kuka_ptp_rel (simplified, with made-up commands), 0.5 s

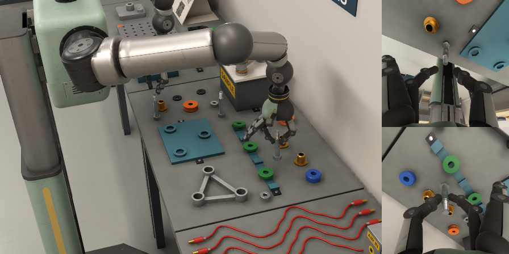R joints 104 27 -124 87 -62 13 4, 589 -197 109, 0 0 -100, -82 57 0, 10, tips 0 -16 145, 23 93 137, 0 12 146, -23 93 137. L joints 108 53 -123 139 -66 9 -76, 295 209 134, -25 -11 -96, 39 -92 1, 28, tips 0 24 145, 23 -99 133, 0 -22 147, -23 -99 133. Torso joints 805. Base. Camera 45 -1434 1067, 18 81 -56, 96 -26 -6

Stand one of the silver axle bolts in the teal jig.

R: PTP_REL {A1 2.31, A2 1.13, A3 4.20, A4 22.33, A5 -1.83, A6 -7.80, A7 13.67}
R: GRIP(0.0)
R: SET_index({index_x 0.0, index_y -9.6, index_z 5.1})
L: PTP_REL {A1 -0.04, A2 -0.06, A3 0.00, A4 -0.19, A5 0.01, A6 0.08, A7 -0.12}
L: GRIP(28.0)
